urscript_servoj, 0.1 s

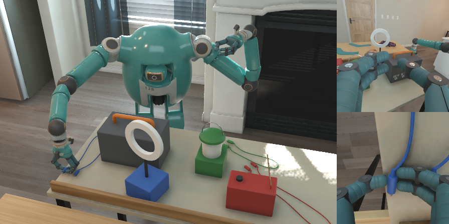R joints 80 58 -55 48 80 -84 -63, 622 -428 819, 3 1 -100, 36 93 2, 12, tips 0 -16 129, 12 13 130, -12 12 130. L joints 31 49 71 141 -65 86 -80, 303 292 1221, 68 -73 -7, -73 -68 4, 13, tips 0 16 145, 12 -14 146, -12 -14 146. Torso joints 436. Base. Camera 1978 -5 2019, -83 2 -56, 5 100 -3
servoj([1.3960, 1.0112, -0.9565, 0.8351, 1.4040, -1.4613, -1.0998]) # right
rq_move(231) # right
set_thumb([0.000, -0.016, 0.129]) # right
set_index([0.012, 0.013, 0.130]) # right
set_middle([-0.012, 0.012, 0.130]) # right
servoj([0.5406, 0.8523, 1.2380, 2.4618, -1.1330, 1.5065, -1.3944]) # left
rq_move(229) # left
set_thumb([0.000, 0.016, 0.145]) # left
set_index([0.012, -0.014, 0.146]) # left
set_middle([-0.012, -0.014, 0.146]) # left
set_torso([0.436])
set_base([0.000, 0.000, 0.0000])

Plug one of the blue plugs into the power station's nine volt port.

servoj([1.3929, 1.0077, -0.9568, 0.8307, 1.4046, -1.4560, -1.1028]) # right
rq_move(232) # right
set_thumb([0.000, -0.019, 0.129]) # right
set_index([0.012, 0.009, 0.131]) # right
set_middle([-0.012, 0.010, 0.131]) # right
servoj([0.5421, 0.8546, 1.2360, 2.4622, -1.1343, 1.5047, -1.3927]) # left
rq_move(228) # left
set_thumb([0.000, 0.016, 0.146]) # left
set_index([0.012, -0.015, 0.146]) # left
set_middle([-0.012, -0.015, 0.146]) # left
set_base([0.000, 0.000, 0.0002])
